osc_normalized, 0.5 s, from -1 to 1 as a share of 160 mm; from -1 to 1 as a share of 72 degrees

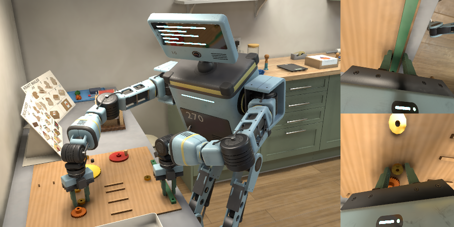R 649 -194 843, 0 0 -100, -98 18 0, 41. L 383 28 841, 0 0 -100, -85 52 0, 29. Base. Camera 1219 826 1620, -68 -63 -36, -67 74 -4

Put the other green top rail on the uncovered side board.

[0.000, 0.001, 0.030, 0.000, 0.000, 0.000, 0.98, 0.003, 0.000, 0.030, 0.000, 0.000, 0.000, 1.00, 0.000, 0.000, 0.000]
